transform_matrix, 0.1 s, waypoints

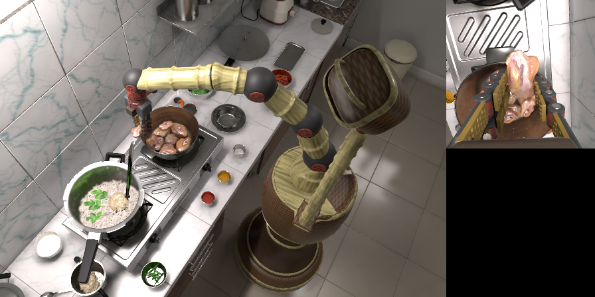R 698 226 359, 4 2 -100, 99 -15 4, 34. Base. Camera 63 855 1618, 21 -48 -85, -88 -47 4
matrix: 0.153 0.987 0.044 0.698 0.988 -0.153 0.019 0.226 0.025 0.041 -0.999 0.359; gripper: 0.034
base: 0.000 0.000 0.000

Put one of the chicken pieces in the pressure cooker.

matrix: -0.030 0.993 0.111 0.739 0.998 0.024 0.057 0.308 0.054 0.113 -0.992 0.407; gripper: 0.033
